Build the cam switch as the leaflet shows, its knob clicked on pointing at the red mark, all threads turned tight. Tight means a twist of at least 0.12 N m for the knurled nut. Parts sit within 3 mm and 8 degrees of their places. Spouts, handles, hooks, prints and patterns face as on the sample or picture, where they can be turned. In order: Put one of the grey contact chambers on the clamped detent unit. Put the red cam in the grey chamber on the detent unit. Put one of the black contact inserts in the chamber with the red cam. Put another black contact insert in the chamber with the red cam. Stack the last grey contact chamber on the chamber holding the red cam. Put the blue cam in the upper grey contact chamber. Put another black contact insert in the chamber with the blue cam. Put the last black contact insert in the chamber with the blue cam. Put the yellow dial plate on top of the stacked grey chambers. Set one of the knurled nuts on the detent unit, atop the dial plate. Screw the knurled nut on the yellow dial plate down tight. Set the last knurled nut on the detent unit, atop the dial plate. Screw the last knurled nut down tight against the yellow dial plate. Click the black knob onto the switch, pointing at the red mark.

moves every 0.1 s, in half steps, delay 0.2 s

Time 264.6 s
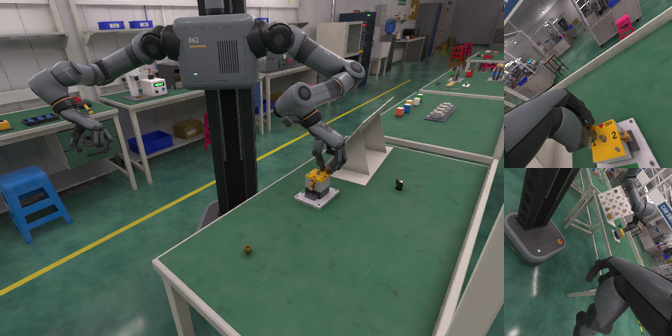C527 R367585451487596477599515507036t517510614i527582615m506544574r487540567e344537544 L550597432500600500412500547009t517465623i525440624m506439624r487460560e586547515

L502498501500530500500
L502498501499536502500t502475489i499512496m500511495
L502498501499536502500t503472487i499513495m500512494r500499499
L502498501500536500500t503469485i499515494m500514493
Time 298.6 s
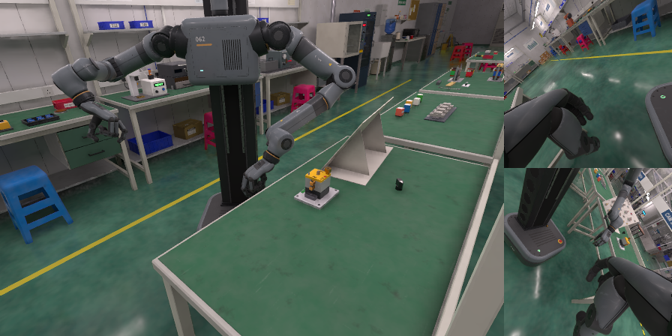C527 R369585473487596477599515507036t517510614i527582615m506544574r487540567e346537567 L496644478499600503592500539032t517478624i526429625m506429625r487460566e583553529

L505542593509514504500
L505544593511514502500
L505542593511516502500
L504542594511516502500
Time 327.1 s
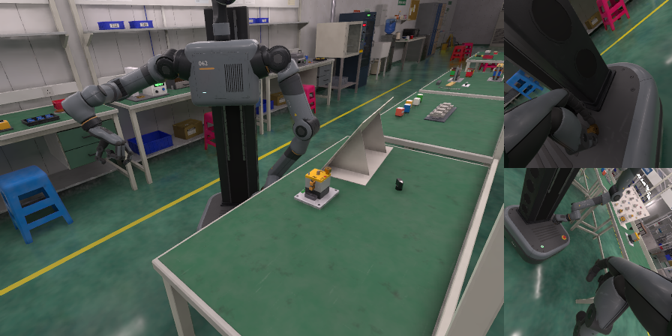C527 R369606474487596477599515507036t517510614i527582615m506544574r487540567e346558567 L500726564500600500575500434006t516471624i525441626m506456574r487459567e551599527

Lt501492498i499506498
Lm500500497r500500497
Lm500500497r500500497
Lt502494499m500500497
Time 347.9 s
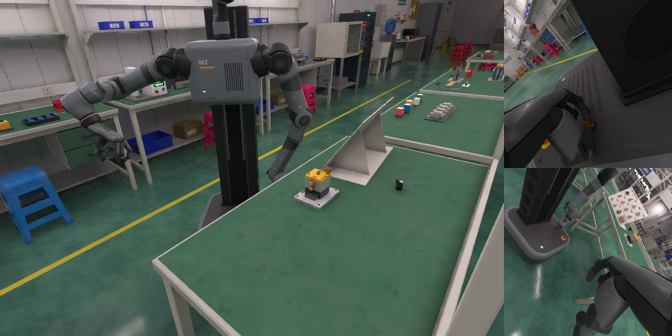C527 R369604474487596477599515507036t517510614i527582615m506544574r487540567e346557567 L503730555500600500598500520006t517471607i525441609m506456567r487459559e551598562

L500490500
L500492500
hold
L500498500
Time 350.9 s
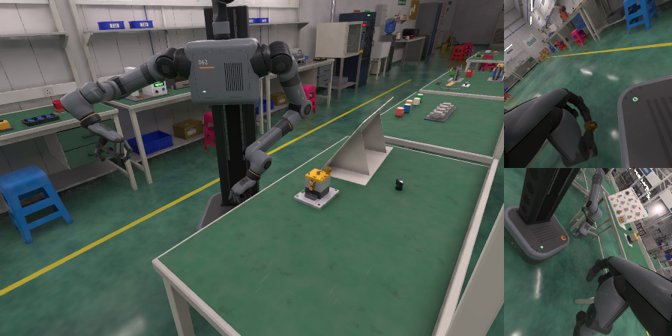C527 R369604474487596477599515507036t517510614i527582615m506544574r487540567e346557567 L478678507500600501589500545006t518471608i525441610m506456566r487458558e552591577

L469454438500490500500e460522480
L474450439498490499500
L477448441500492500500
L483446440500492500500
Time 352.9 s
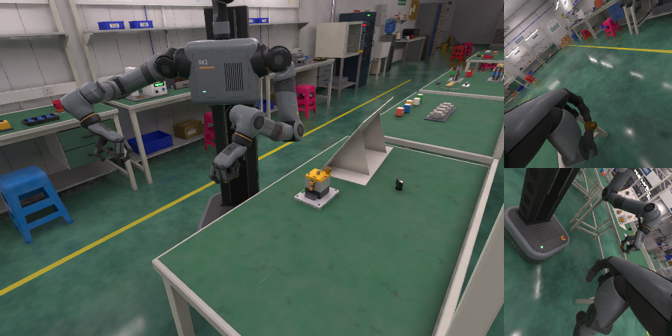C527 R369604474487596477599515507036t517510614i527582615m506544574r487540567e346557567 L473616448500600500577500564006t518471608i525441610m506456566r487458558e536603531

L528452476
L524464482
L519472486
L514482490
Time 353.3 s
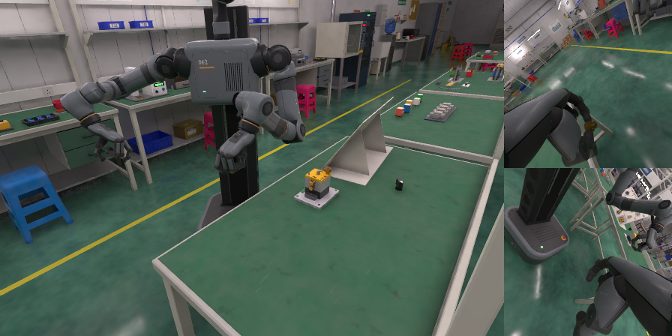C527 R369604474487596477599515507036t517510614i527582615m506544574r487540567e346557567 L480602441500600500577500564006t518471608i525441610m506456566r487458558e536601521

L509488494
hold
hold
hold
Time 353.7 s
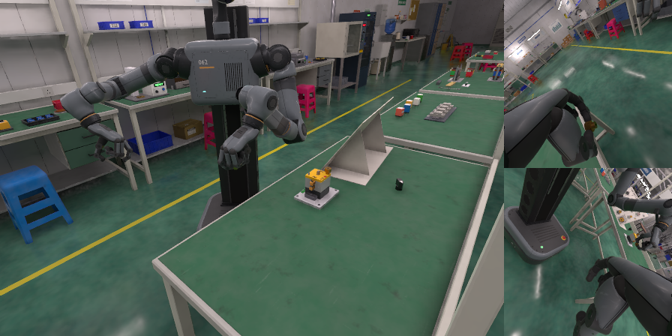C527 R369604474487596477599515507036t517510614i527582615m506544574r487540567e346557567 L483598439500600500577500564006t518471608i525441610m506456566r487458558e537600518

L505500496500498500500
L510502490500496500500e496500499
L517504482500492500500e496500499
L525504478500488500500
L533504469498484499500
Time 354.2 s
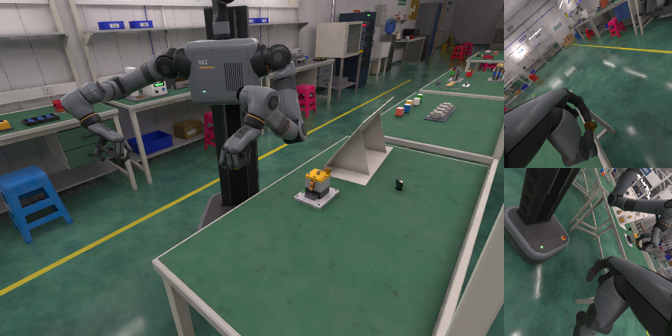C527 R369604474487596477599515507036t517510614i527582615m506544574r487540567e346557567 L484599438500600500576500565006t518471608i525441610m506456566r487458558e537600518

L539506464498482499500
L546508457500478500500
L550508452500476500500
L551508450500476500500
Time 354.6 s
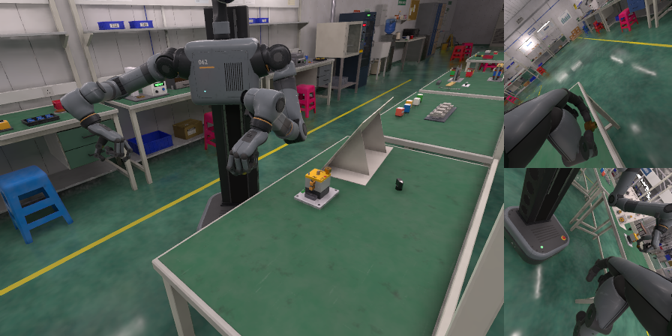C527 R369604474487596477599515507036t517510614i527582615m506544574r487540567e346557567 L490600431500600500568500574006t518471608i525441610m506456566r487458558e537599517

L553508451498476499500
L553508451498474499500
L551508453500474500500
L550508452500476500500
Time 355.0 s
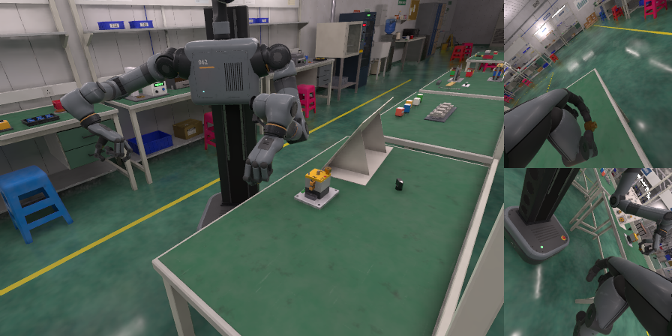C527 R369604474487596477599515507036t517510614i527582615m506544574r487540567e346557567 L500602422500600500555500583006t518471608i525441610m506456566r487458558e539598513

L553510451499476497500
L551514453499476497500
L548518455498476499500
L535530466498482499500
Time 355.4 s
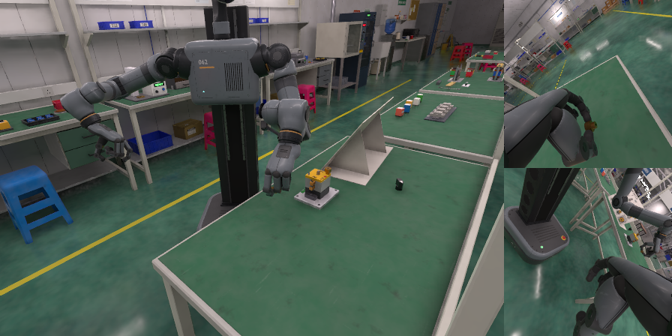C527 R369604474487596477599515507036t517510614i527582615m506544574r487540567e346557567 L512603411500600501538500592006t518471608i525441610m506456566r487458558e540595509

L523542480498490499500
L511544491
L501538498500498500500
L499530502
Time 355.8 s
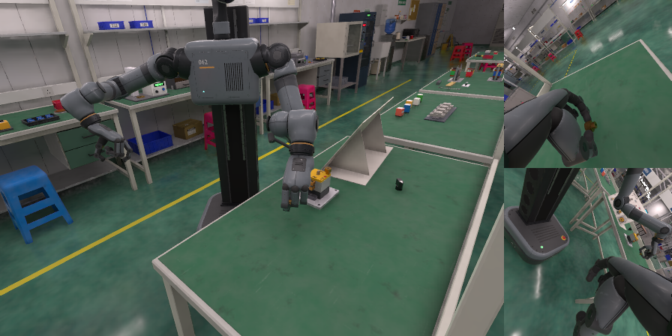C527 R369604473487596477599515507036t517510614i527582615m506544574r487540567e346557567 L521610402500600500523499597006t518471608i525441610m506456566r487458558e540594507

L499524502
L500516500
L500510500
L499506502
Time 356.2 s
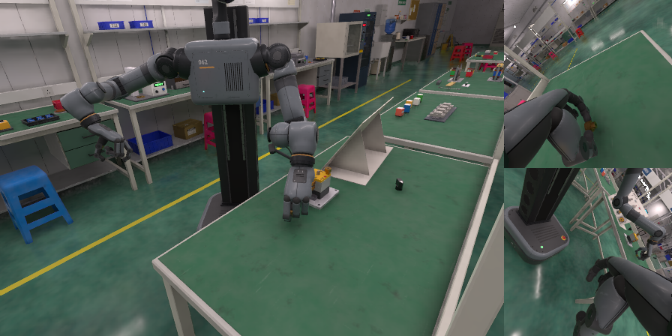C527 R369604474487596477599515507036t517510614i527582615m506544574r487540567e346557567 L522618401500600501522499597006t518471608i525441610m506456566r487458558e539595509

hold
hold
hold
L500502500
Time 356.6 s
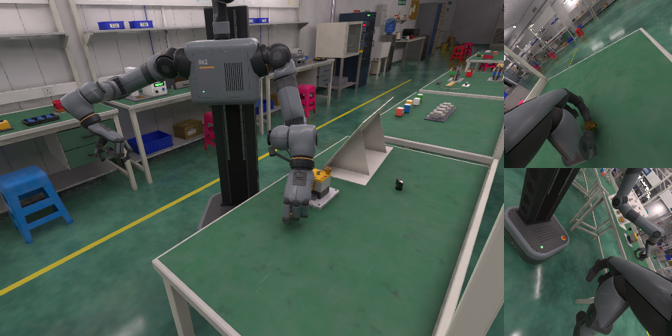C527 R369604474487596477599515507036t517510614i527582615m506544574r487540567e346557567 L521619402501600500522499597006t518471608i525441610m506456566r487458558e539596509

L500506500
L500510500
L502512501
L502510501
L500506500
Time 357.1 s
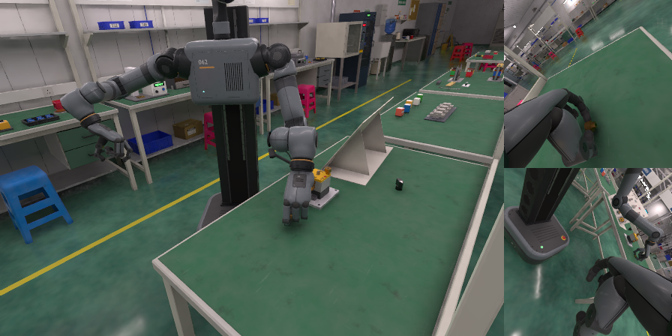C527 R369604474487596477599515507036t517510614i527582615m506544574r487540567e346557567 L521621401500600500522499597006t518471608i525441610m506456566r487458558e539596510

L500498500
hold
hold
hold
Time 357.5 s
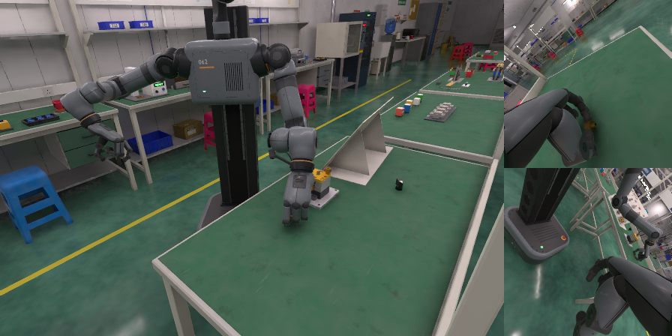C527 R369604474487596477599515507036t517510614i527582615m506544574r487540567e346557567 L522621402500600500522500597006t518471608i525441609m506456566r487458558e539596510

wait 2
Lt500498500i500502499
Lt500499500i500501500
Lt500501500i500499500
Lt500502500i500498500
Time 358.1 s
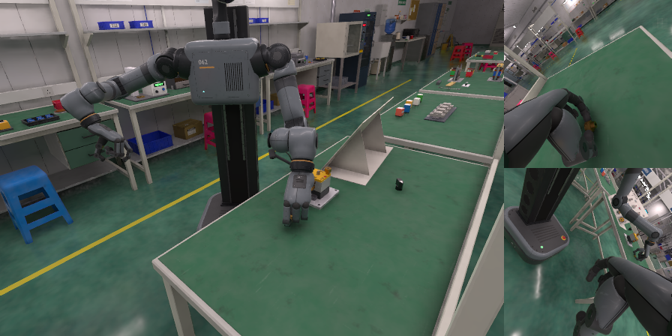C527 R369604474487596477599515507036t517510614i527582615m506544574r487540567e346557567 L522621402500600500522499597006t517471608i525441610m506456566r487458558e539596510

Lt500503500i500497500
Lt500503500i500497500
Lt500506500i501492500m500500503r500501503
Lt500504499m500500506r500501505
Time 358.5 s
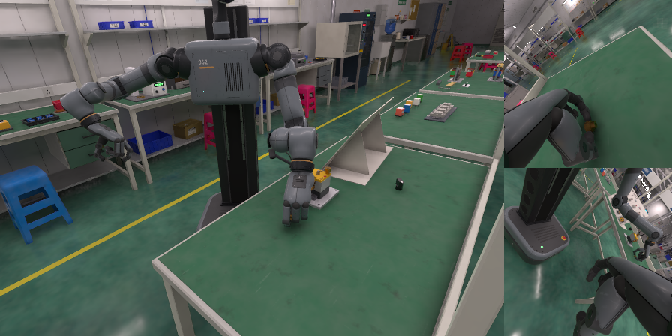C527 R369604474487596477599515507036t517510614i527582615m506544574r487540567e346557567 L522621401500600500522499597010t517473608i525438610m506456566r487458558e539596510

Lt500501499i500495499m500500506r500501506
Lt500499500m500500506r500501505
Lr500500504
hold
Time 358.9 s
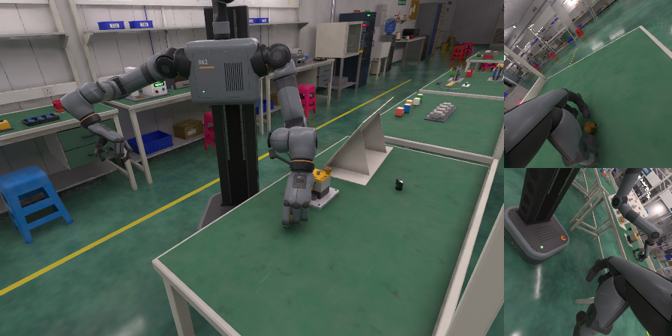C527 R369604474487596477599515507036t517510614i527582615m506544574r487540567e346557567 L522621401500600500522499597017t517478607i526431610m506456571r487459562e539596510

Lm500500501
Lr500500501
hold
L500494500
L500482500
L500472500
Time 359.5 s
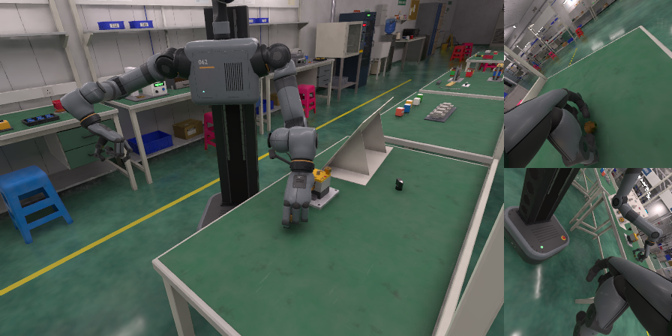C527 R369604474487596477599515507036t517510614i527582615m506544574r487540567e346557567 L522621402500600500522499597016t517476608i526431609m506456574r487460567e539596510

L500470500
L500478500
hold
hold
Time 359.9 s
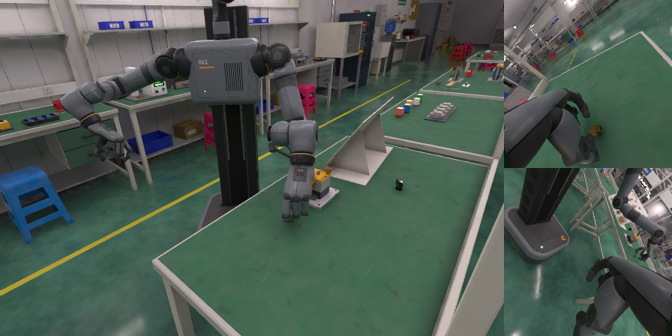C527 R369604474487596477599515507036t517510614i527582615m506544574r487540567e346557567 L522615402500600500522500597016t517476608i526431609m506456574r487460567e540595509

hold
L501462498
L501428498
L500446500
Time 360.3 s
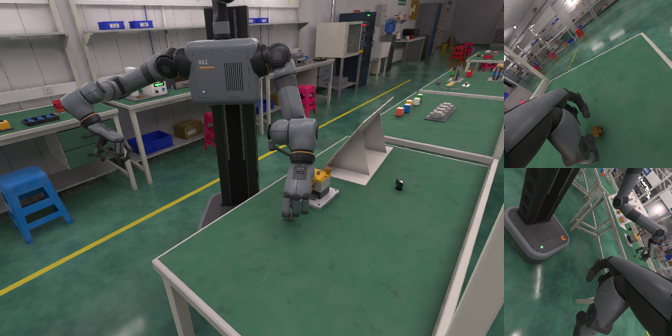C527 R369604474487596477599515507036t517510614i527582615m506544574r487540567e346557567 L521615402500600500522500597016t517476608i526431609m506456574r487460567e540595508

hold
L500500500
L500500500
hold
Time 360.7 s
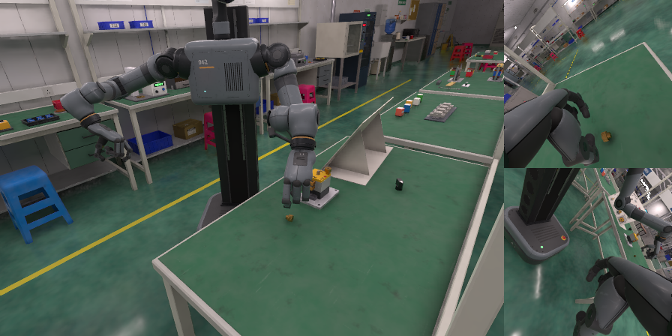C527 R369604474487596477599515507036t517510614i527582615m506544574r487540567e346557567 L522605401500600500522500597016t517476608i526431609m506456575r487460567e540593505

Lt500502504i500496506
Lt499511512i501485514
Lt499525515i502472515
Lt500530511i502472509
Lt501526503i502479501
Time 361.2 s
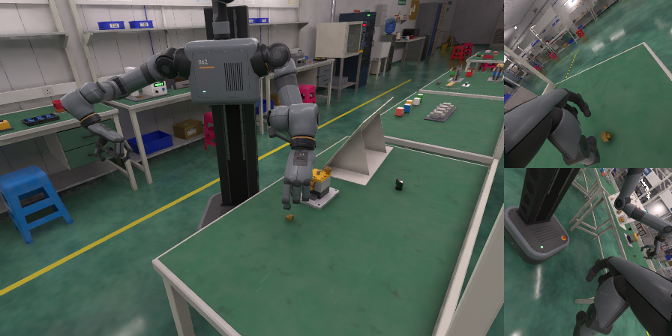C527 R369604474487596477599515507036t517510614i527582615m506544574r487540567e346557567 L522605401500600500522499597027t517482616i527421620m506456575r487460567e540593505

hold
hold
hold
L502492501501500503500t500498501i500502501
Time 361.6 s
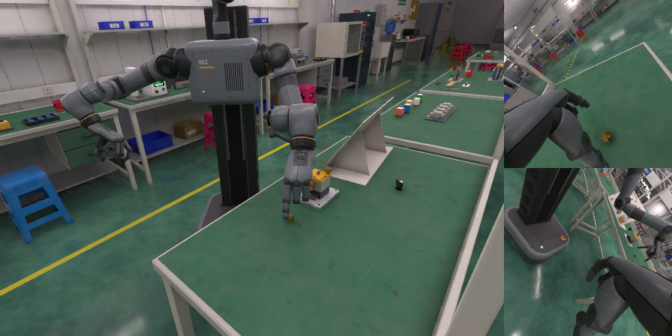C527 R369604474487596477599515507036t517510614i527582615m506544574r487540567e346557567 L522605401500600500522499597068t517511623i529396624m506456575r487460567e540593505

L503488499503500507500t500492501i499508501
L507494497505498513500t500489501i499511501
L511504498509496518500t500487501i499512500
L511510498511496520500i499511500
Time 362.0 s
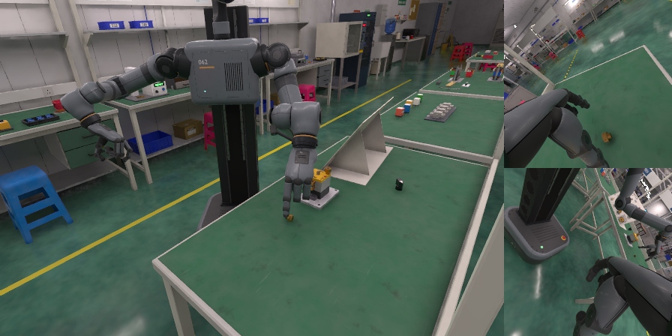C527 R369604474487596477599515507036t517510614i527582615m506544574r487540567e346557567 L522603401497600502522499597064t517509623i528400625m506456575r487460567e540593504

L510512500509496518500i499512500
L512514501509496518500i499512500
L513514499509496518500t499498498i499512500
L511512498509496518500t499492499i499512500
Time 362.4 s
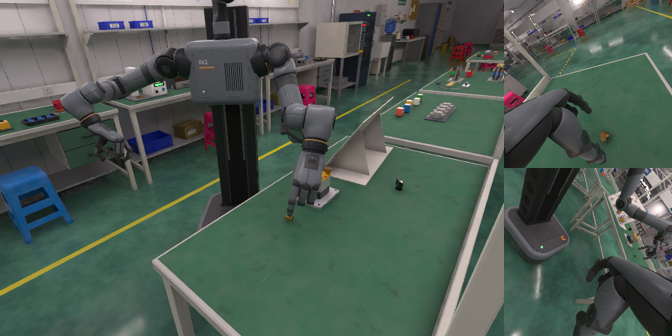C527 R369604474487596477599515507036t517510614i527582615m506544574r487540567e346557567 L524606401482598509520495598044t517496625i527415625m506456575r487460567e540592503

L511512498508496520500t500489500i499511500
L510514500508496520500t500489500i499505500
L510514500509496518500t500490500i500504500
L510512500509496518500t500491500
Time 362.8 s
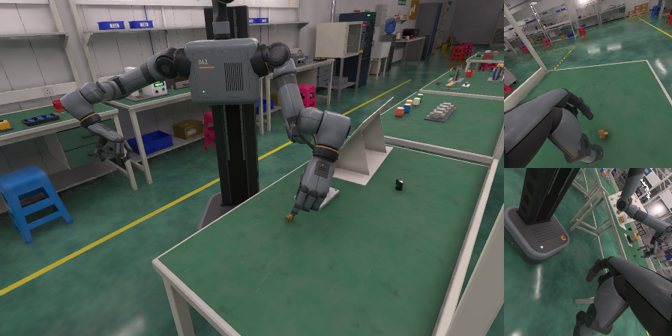C527 R369604474487596477599515507036t517510614i527582615m506544574r487540567e346557567 L526609401467593515518491598029t517489624i526429625m506456575r487460567e540591502

L513514499508496520500t500491500
L510514500509498518500t500499500i499505499r500500499
L508510498508498517500t500499500i500501500r500501500
L507508500504498512500t500499500r500501500
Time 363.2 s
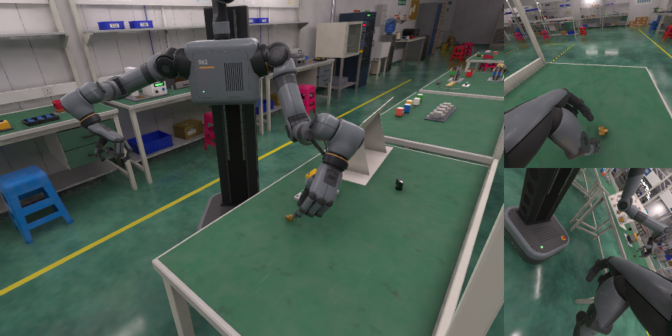C527 R369604474487596477599515507036t517510614i527582615m506544574r487540567e346557567 L527612401453586520517487598017t517478624i525432625m506456575r487460567e540590500

L504506501504498508500t501494499i500503499m500500499r500500499
L503502499502498504500t500497500i500498500m500500501r500499500
Li500498500
Lm500500501r500500501
